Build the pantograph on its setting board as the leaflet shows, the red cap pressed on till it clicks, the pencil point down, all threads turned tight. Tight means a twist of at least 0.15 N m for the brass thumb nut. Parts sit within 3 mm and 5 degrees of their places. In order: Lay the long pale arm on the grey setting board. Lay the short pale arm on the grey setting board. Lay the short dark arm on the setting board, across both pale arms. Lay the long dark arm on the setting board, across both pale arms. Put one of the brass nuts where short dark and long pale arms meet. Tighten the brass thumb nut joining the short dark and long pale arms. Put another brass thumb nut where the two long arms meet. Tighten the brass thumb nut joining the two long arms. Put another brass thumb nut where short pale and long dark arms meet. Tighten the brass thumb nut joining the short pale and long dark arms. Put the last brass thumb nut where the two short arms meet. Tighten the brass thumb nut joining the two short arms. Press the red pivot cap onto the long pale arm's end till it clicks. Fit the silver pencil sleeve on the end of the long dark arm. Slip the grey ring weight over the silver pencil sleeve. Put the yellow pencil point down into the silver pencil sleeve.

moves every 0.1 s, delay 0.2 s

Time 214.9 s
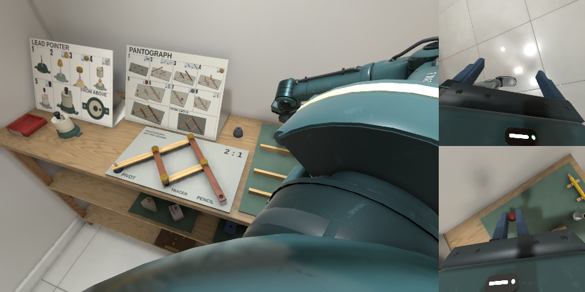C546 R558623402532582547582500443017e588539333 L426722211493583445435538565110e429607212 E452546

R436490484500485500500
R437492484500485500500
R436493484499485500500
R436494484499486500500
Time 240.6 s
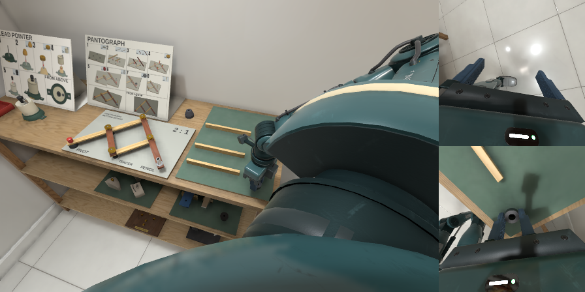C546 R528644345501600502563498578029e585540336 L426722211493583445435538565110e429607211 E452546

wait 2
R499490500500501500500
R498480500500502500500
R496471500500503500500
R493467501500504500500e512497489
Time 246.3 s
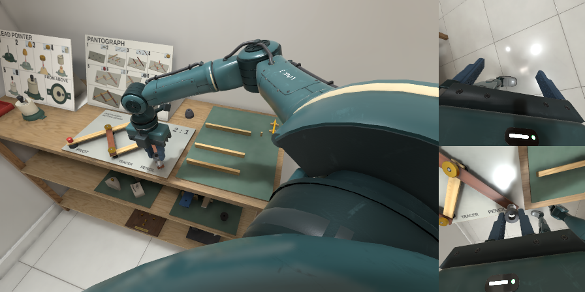C546 R448627359500600500597500474028e520549354 L426722211493583445435538565110e428607211 E452546

R500504500e498498500
R500502500
hold
hold
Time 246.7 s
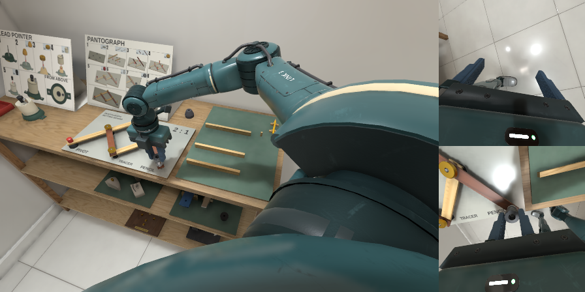C546 R448629360501600500597499474028e519549353 L426722211493583445435538565110e428607211 E452546

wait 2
R500505500
R500510500
R500512500
R500510500
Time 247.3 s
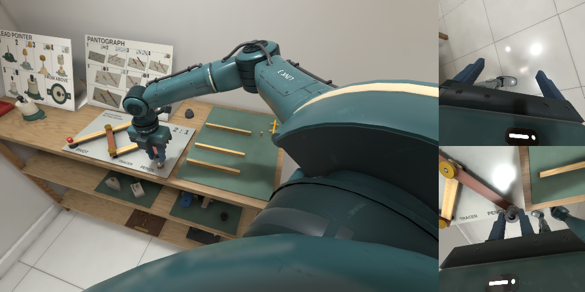C546 R448631360501600500597499474028e518550353 L426722211493583445435538565110e428607211 E452546

R501506500
hold
hold
R500500500500500500512
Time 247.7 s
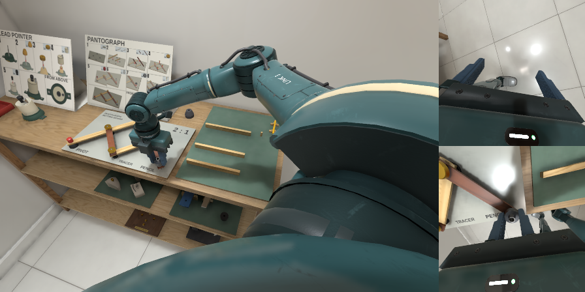C546 R448634360500600500597499474028e518551353 L426722211493583445435538565110e428607211 E452546

hold
hold
hold
R500498500
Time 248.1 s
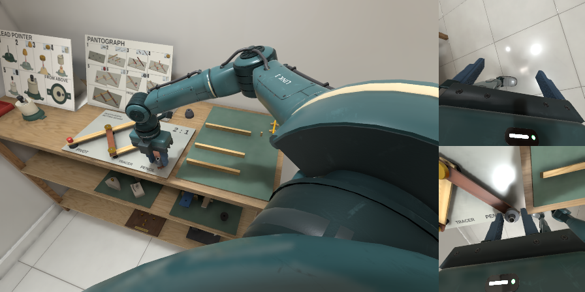C546 R448634360500600500597499474040e518551353 L426722211493583445435538565110e428607211 E452546

R501490500500499500500
R502480500500498500500
R504471499499497500500
R506468498499495500482
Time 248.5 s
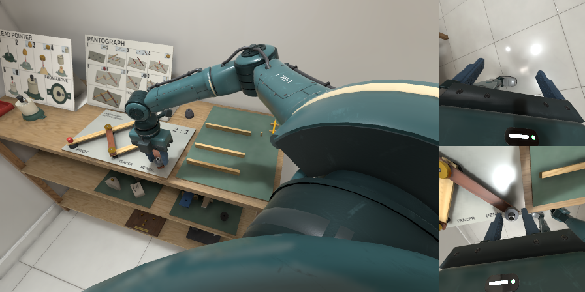C546 R449630360500600500597500475040e519550353 L426722211493583445435538565110e428607211 E452546

R516472498498488500500
R528479497496480500500
R539485498495473500500e539490502
R546487500494468500500e542490500 Le501500500
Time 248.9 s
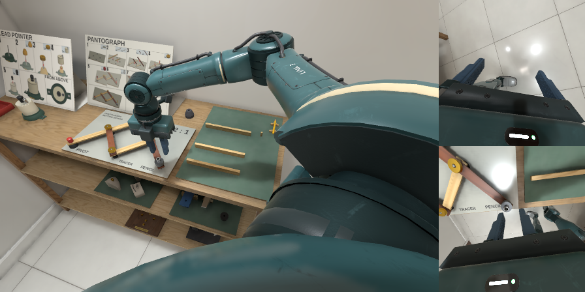C546 R455619359501600497600499492022e528545355 L426722211493583445435538565110e428607211 E452546

R550490502494466499500e541492498
R550493504494466498500e538494496
R549494506494467498500
R551495508494466497500
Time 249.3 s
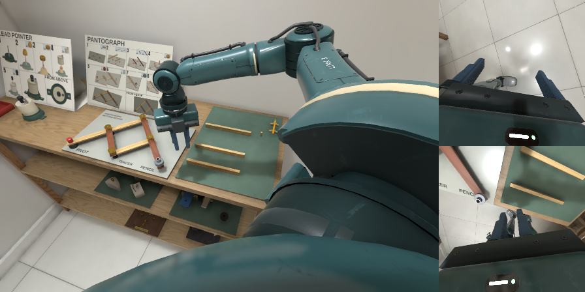C546 R475614360504599491592500538022e545541354 L426722211493583445435538565110e429607211 E452546

R551496511495466496500
R550498513496466495500
R549500515496466495500
R549501517496466495500
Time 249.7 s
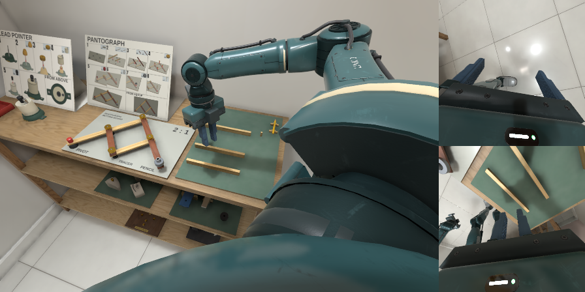C546 R496613365515598488564499577022e558540351 L426722211493583445435538565110e428607211 E452546

R547502519497466494500
R546504520498466494500
R545506522499465494500
R544507524500466494500
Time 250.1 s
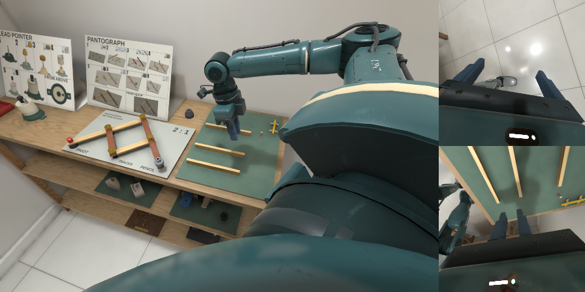C546 R513613371526596493527500596022e566540348 L426722211493583445435538565110e428607211 E452546

R542508526501466494500
R538510527501466494500
R536512527502466494500
R534513528503466495500
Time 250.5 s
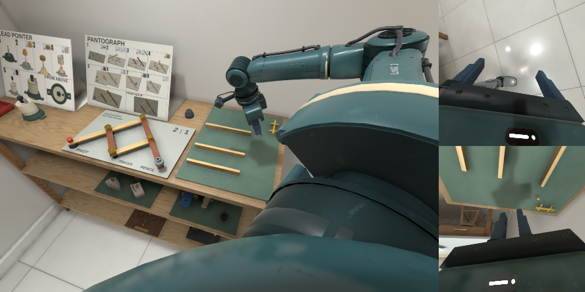C546 R533617383534593510473500596022e576540342 L426722211493583445435538565110e428607211 E452546

R530515528504466495500
R526517529504466496500
R521519527505466496500
R517519525505467497500
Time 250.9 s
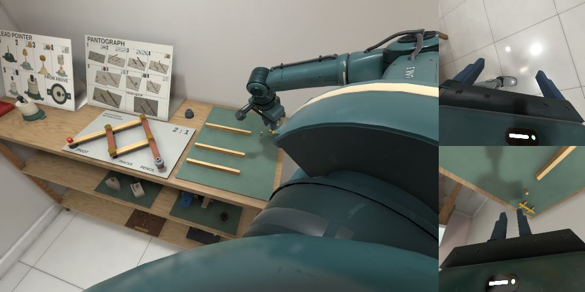C546 R546623395531590530431500572022e583540338 L426722211493583445435538565110e428607211 E452546

R512519520505470497500
R507519515505474498500
R502520509504482499500
R501518504502490500500
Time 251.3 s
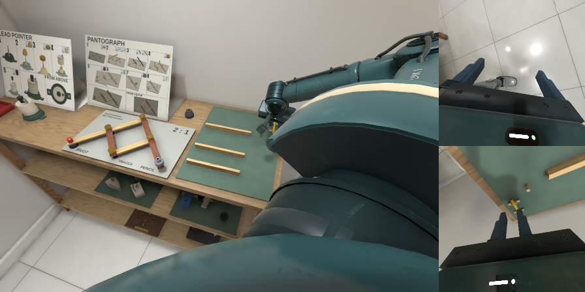C546 R551631404519586547407500536022e585539335 L426722211493583445435538565110e428607211 E452546

R500511502
hold
hold
R500500499
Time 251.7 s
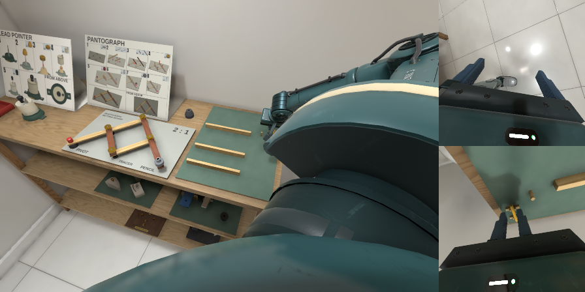C546 R551636405514585550404500528022e584540336 L426722211493583445435538565110e428607211 E452546

hold
R500501500
R500507502
R499513503
R499515502501500500500
R500513501
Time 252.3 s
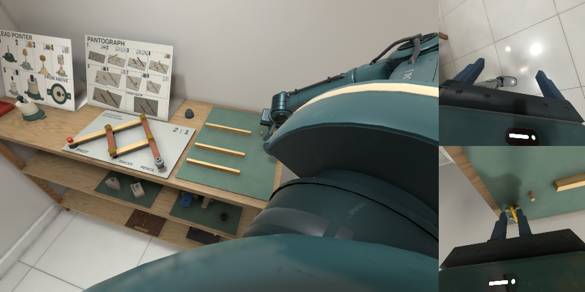C546 R551638405515585550404500528022e582541338 L426722212493583445435538565110e428607211 E452546

R501508500
hold
hold
R500499500500500500478
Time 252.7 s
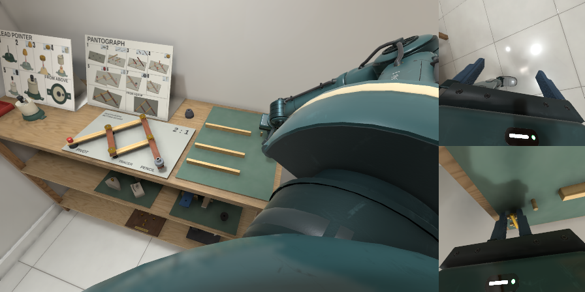C546 R551642406514585551404500528022e580542339 L426722211493583445435538565110e428607211 E452546

hold
hold
hold
hold
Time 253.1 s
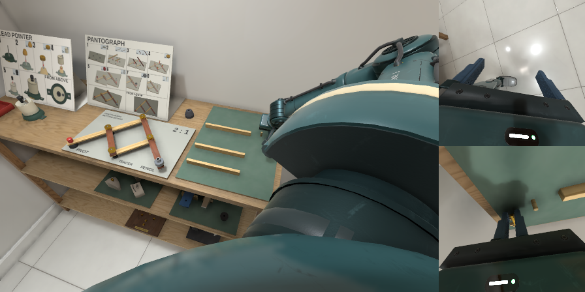C546 R551642406514585551404500528007e581542339 L426722211493583445435538565110e428607211 E452546

hold
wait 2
R498490498499500500500
R496479497498501500500
R494470495497502501500
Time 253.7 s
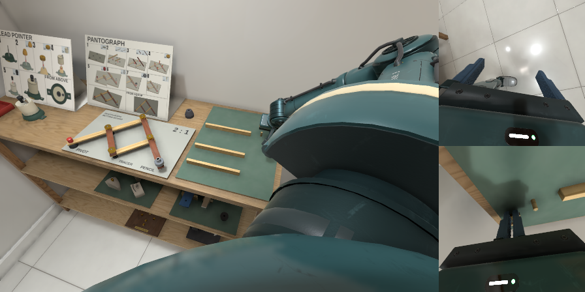C546 R551641405514585550404500528006e581542338 L426722211493583445435538565110e429607211 E452546

R491467493495503502500
R479471487490507504500
R465477481484511506500
R450481475479514508500
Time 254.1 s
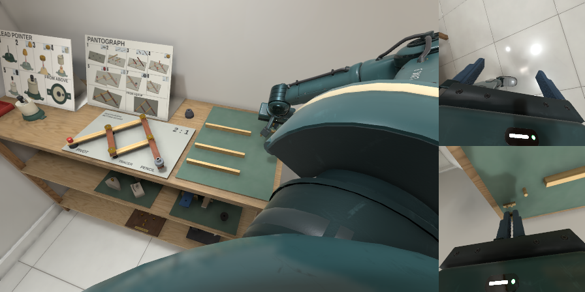C546 R546628402514589543406499533006e586539335 L426722212493583445435538565110e428607211 E452546

R440482471476516511500
R435482470475517514500
R434482470476518515500
R433482471477517517500
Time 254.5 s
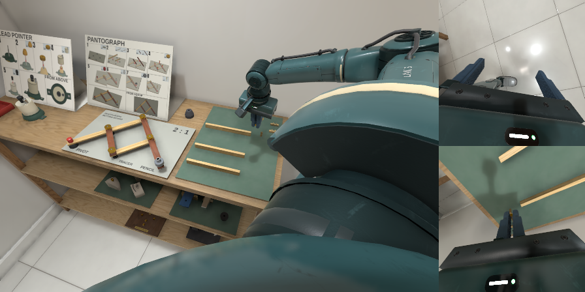C546 R524620391506599510415500553006e577541341 L426722211493583445435538565110e429607211 E452546

R432482472478517518500e476501515
R433482473480517519500e480500511
R431480474481517521500e482502509
R432481474482516522500e485504507
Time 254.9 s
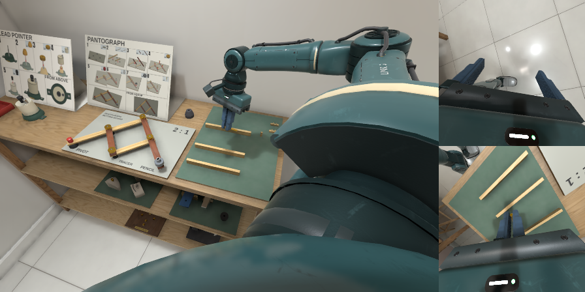C546 R500614380484597483429500570006e570542346 L426722211493583445435538565110e428607211 E452546

R432481475483515523500
R431480475484515525500
R433479476485514525500
R440482478487512524500
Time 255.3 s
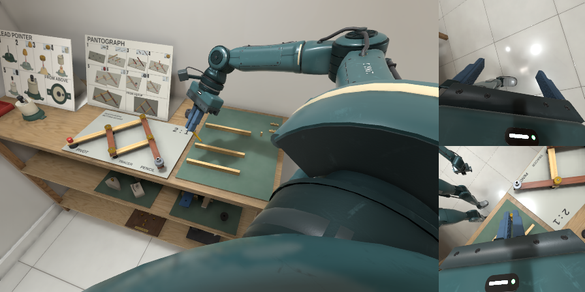C546 R468604367446577466448501585006e562544350 L426722211493583445435538565110e429607211 E452546

R451488482490510521500
R470502488495506513500
R489514496499503505500
R499513500
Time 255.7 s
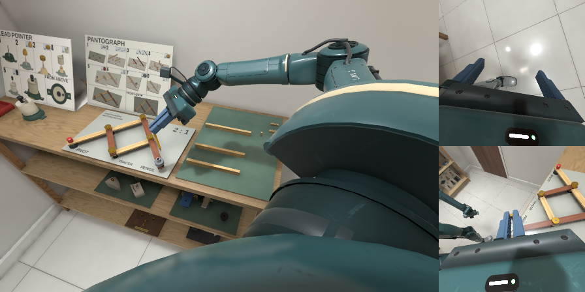C546 R448599359423553465460501591006e557549351 L426722211493583445435538565110e429607211 E452546

hold
R500501500500500500500
hold
hold
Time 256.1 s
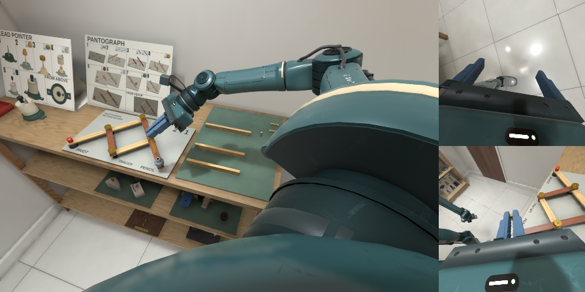C546 R447603359422553466461501592006e557551351 L426722211493583445435538565110e428607211 E452546

R500504500
R500507499501500500500
R500508499
R500506500
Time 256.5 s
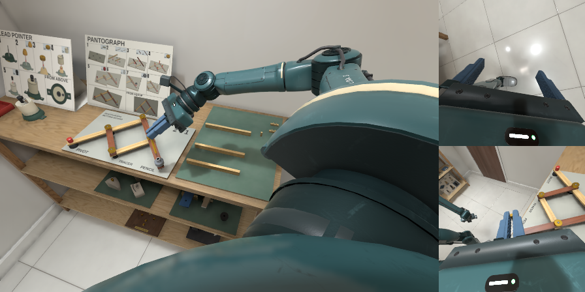C546 R447604359422553466460500592006e557551351 L426722211493583445435538565110e428607211 E452546

R500504500
hold
hold
hold
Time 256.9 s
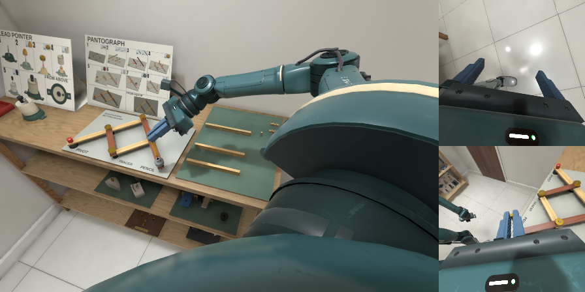C546 R447606359422553466461500592006e556552351 L426722211493583445435538565110e428607211 E452546

R500502501
R500505501e498498501
R500510500
R500513500
R500516500
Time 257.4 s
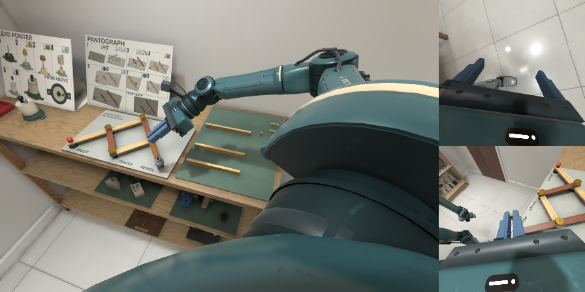C546 R447607359422553466461500592006e556552351 L426722211493583445435538565110e428607211 E452546

R500516501
R500516500e497513498
R500516500
R500515500
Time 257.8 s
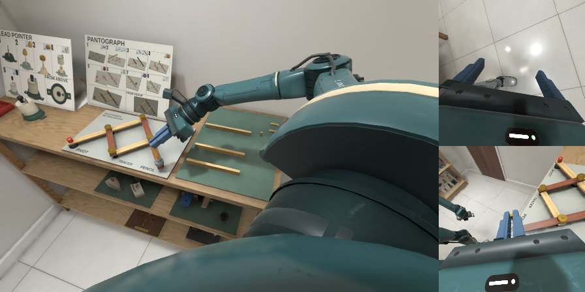C546 R447614359422553466460500592006e554556350 L426722211493583445435538565110e428607211 E452546

R500513500
R500509500
hold
hold
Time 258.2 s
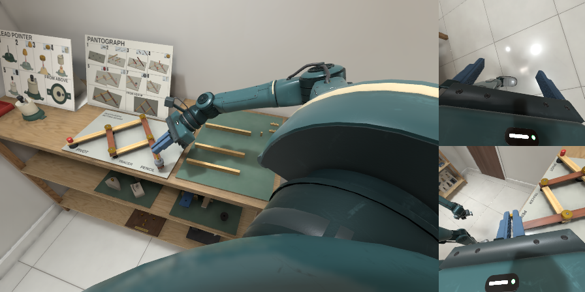C546 R447620359422553466461500592006e553559350 L426722211493583445435538565110e428607211 E452546

hold
R500500500500500500512
hold
hold
hold
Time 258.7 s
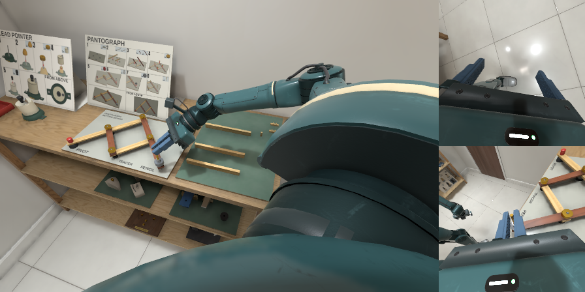C546 R447620359422553466461500592018e553559350 L426722211493583445435538565110e428607211 E452546

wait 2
R500494500
R500483500
R501472501501500499500
R502464504501500498500
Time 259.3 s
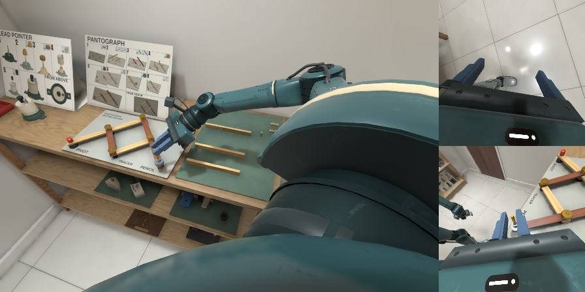C546 R447617359422553466461500592018e554558350 L426722211493583445435538565110e428607211 E452546

R505469512503499492500
R509484525507499483500
R511497531509499480500
R510502526507500483500
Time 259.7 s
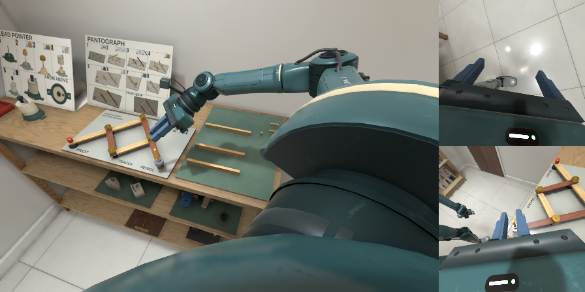C546 R449606365429563469460500592018e554550352 L426722212493583445435538565110e428607211 E452546

R506503515504500490500
R503502506
R500501501501500499500
hold
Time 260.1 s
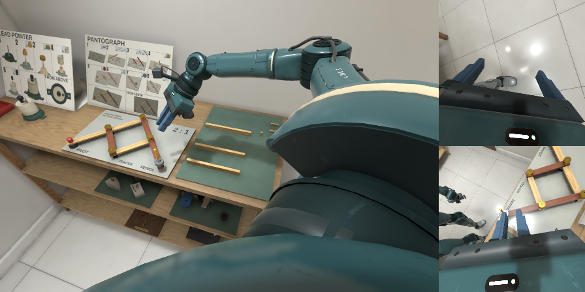C546 R452606372441576474460500592018e550548353 L426722211493583445435538565110e428607211 E452546

hold
R500500500
hold
hold
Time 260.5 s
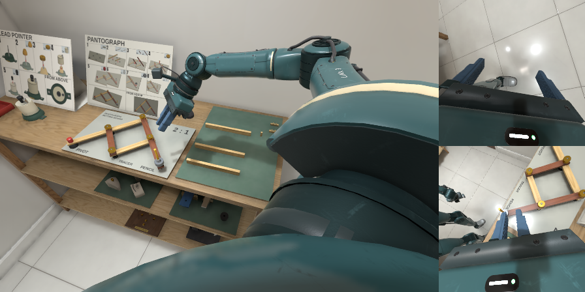C546 R452606372441576474460500592018e550548353 L426722211493583445435538565110e428607211 E452546

hold
hold
hold
hold
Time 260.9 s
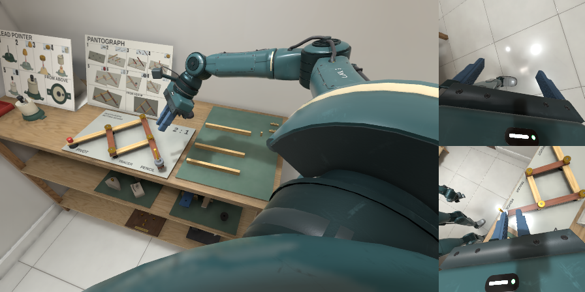C546 R452606372441576474460500592018e550548353 L426722211493583445435538565110e428607211 E452546

hold
hold
hold
hold
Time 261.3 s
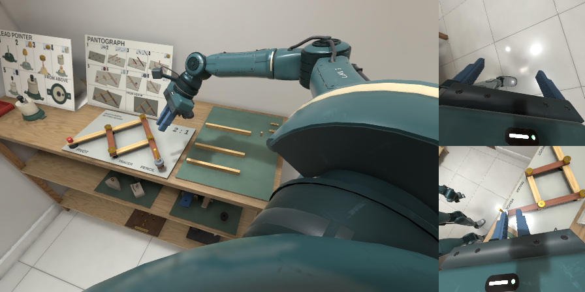C546 R452606372441576474460500592018e550548353 L426722211493583445435538565110e428607211 E452546

done
